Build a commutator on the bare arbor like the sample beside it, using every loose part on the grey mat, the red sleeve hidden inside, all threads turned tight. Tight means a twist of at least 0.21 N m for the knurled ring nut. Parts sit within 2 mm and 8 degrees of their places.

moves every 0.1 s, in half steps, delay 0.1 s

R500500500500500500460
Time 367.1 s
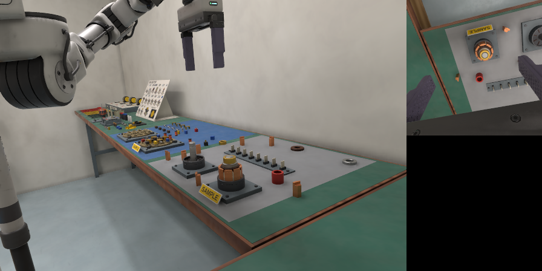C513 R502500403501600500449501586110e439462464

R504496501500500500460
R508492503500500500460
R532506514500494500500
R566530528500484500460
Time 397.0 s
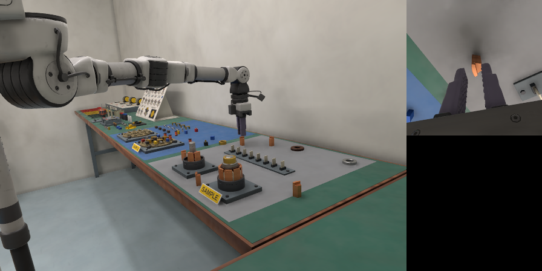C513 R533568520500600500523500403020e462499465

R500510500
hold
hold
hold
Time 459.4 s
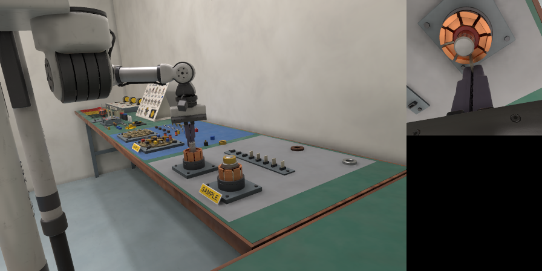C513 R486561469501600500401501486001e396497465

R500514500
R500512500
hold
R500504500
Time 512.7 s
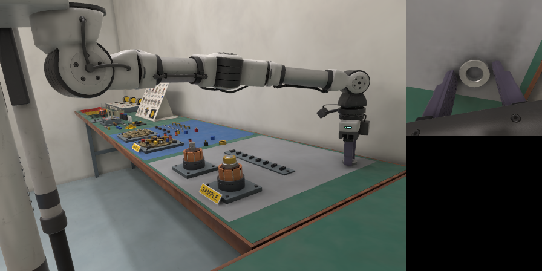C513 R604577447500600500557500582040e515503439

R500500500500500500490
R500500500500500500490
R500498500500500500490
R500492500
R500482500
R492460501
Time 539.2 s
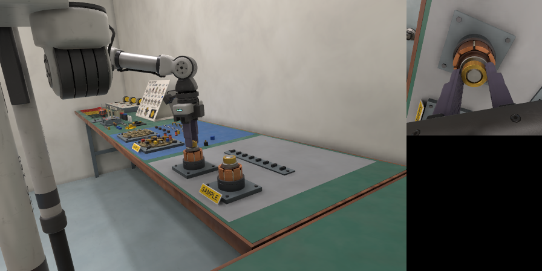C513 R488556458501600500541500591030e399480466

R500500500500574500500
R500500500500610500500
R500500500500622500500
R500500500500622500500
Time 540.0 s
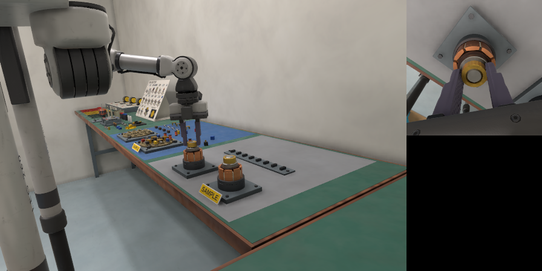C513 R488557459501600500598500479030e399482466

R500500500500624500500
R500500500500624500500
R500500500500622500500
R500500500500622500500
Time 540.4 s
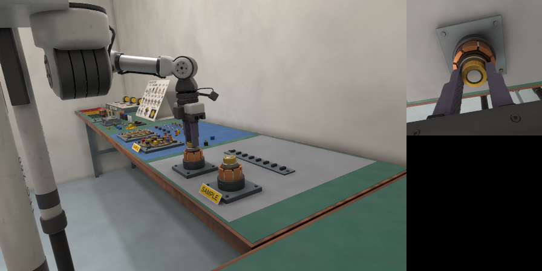C513 R488557458501600500544500410030e399484466

R500500500500622500500e496512501
R500500500500622500500
R500500500500622500500
R500500500500622500500
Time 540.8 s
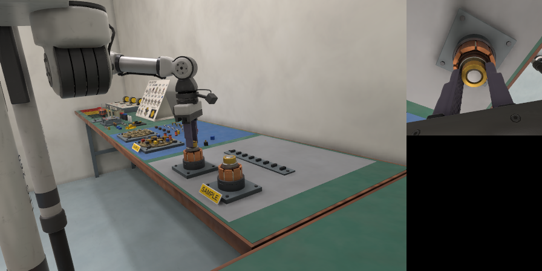C513 R488557458501600500457501410030e399485466

R500500500500624500500
R500500500500624500500
R500500500500622500500e500508500
R500500500500622500500
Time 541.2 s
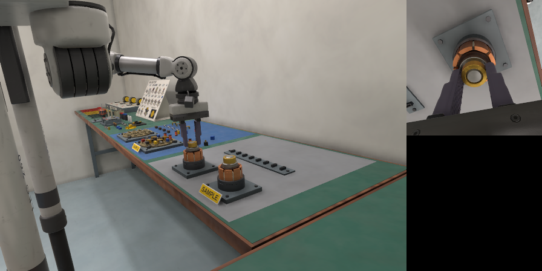C513 R488557458501600500402501478030e399485466

R500500500500622500500
R500500500500622500500
R500500500500622500500
R500500500500624500500
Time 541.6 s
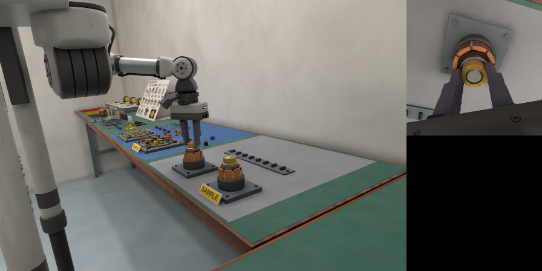C513 R488557458501600500422501562030e398486466

R500500500500624500500e502506500
R500500500500596500500
R500500500500548500500
hold
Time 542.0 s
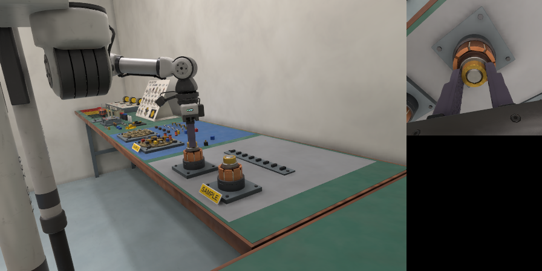C513 R488557458501600500493500600030e398487466

hold
R500500500500500500510
hold
hold
hold
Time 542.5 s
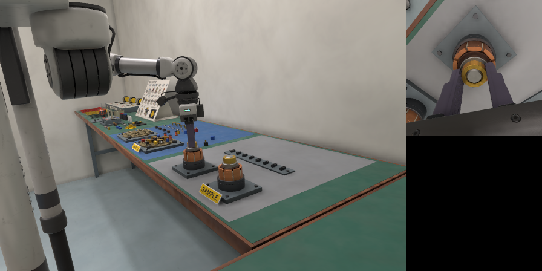C513 R488557458501600500499500600030e398487466

hold
hold
R500500500500492500500
R500500500500450500500
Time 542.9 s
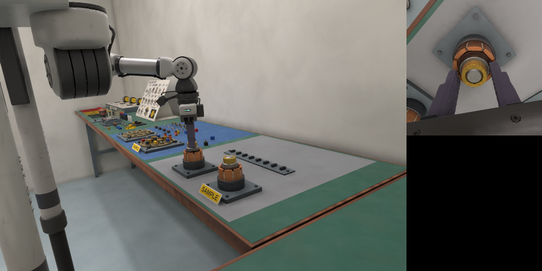C513 R488557458501600500499500600040e398487466

R500500500500404500500
R500500500500382500500e500502500
R500500500500378500500
R500500500500378500500
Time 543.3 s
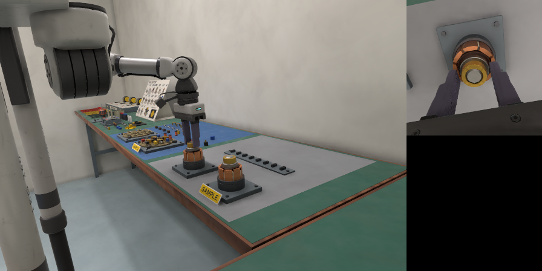C513 R488557458501600500436500577040e398486466

R500500500500378500500
R500500500500378500500
R500500500500378500500e502500500
R500500500500378500500
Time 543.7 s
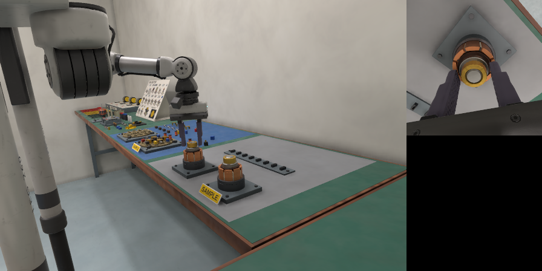C513 R488557458500600500400501498040e399485466

R500500500500376500500
R500500500500376500500
R502500500500378500500e496502501
R500500500500378500500
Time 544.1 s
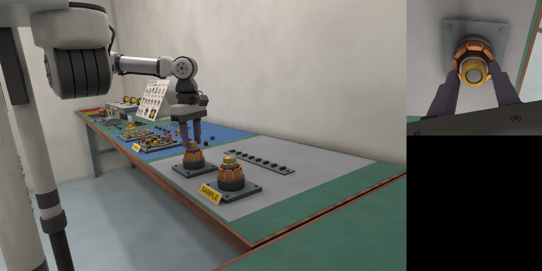C513 R488557458500600500440500420040e399485466

R500500500500378500500
R500500500500378500500
R500500500500378500500
R500500500502378500500e498500500
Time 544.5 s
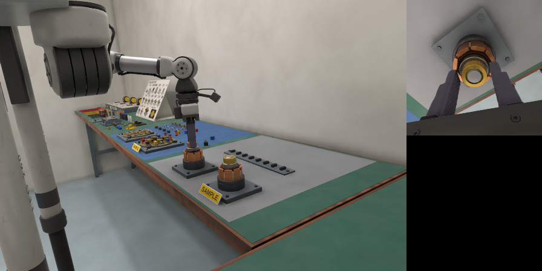C513 R488557459501600500525500403040e399484466

R500500500502378500500
R500500500500378500500
R500500500500378500500
R500500500500378500500
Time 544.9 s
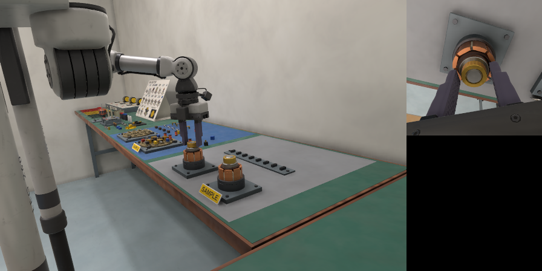C513 R488557459501600500591500459040e399484466

R500500500500378500500e500500500
R500500500500376500500
R500500500500376500500
R500500500500378500500
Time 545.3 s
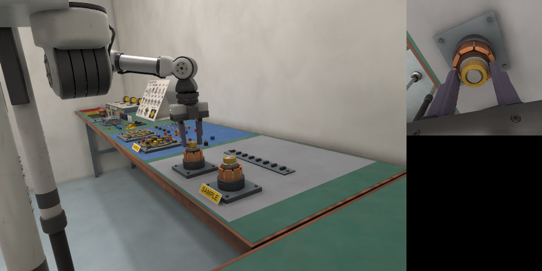C513 R488557459501600500588499547040e399483466

R500500500500386500500
R500500500500428500500e500502500
R500500500500474500500
R500500500500496500500
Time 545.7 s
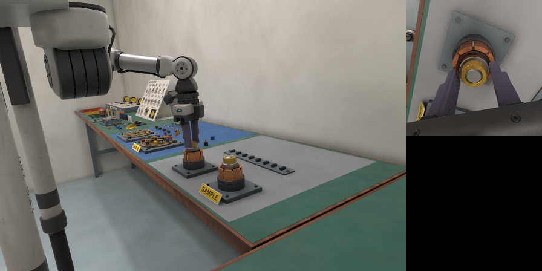C513 R488557459501600500542499591040e399482466

hold
R500500500500500500460
hold
hold
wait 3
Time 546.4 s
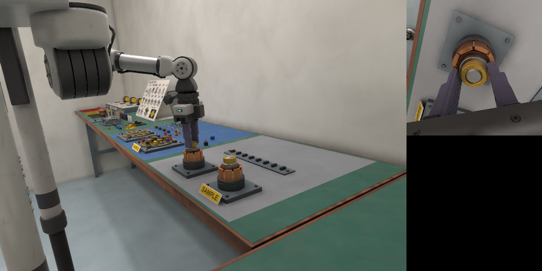C513 R488557458501600500541500591031e399482466

R500500500500508500500
R500500500500550500500
R500500500500596500500
R500500500500618500500
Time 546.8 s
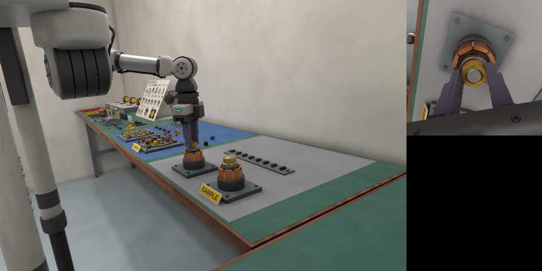C513 R488557458501600500554500584030e399482466

R500500500500622500500
R500500500500622500500
R500500500500622500500
R500500500500622500500e496510501
